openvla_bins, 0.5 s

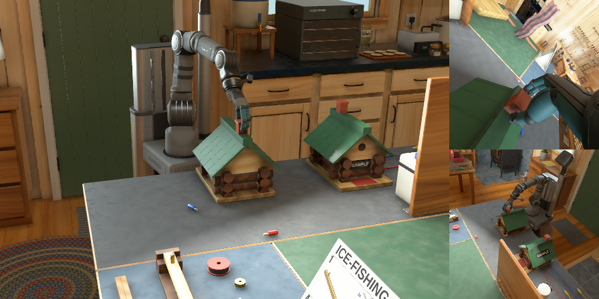R 55 -78 1712, 0 94 35, 31 33 -89, 43, tips 13 11 105, 18 66 106, 3 67 106. Base. Camera 1573, 0 -94 -35

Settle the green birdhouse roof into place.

122 86 123 128 128 128 213 128 118 128 128 139 128 128 139 128 128 128 128
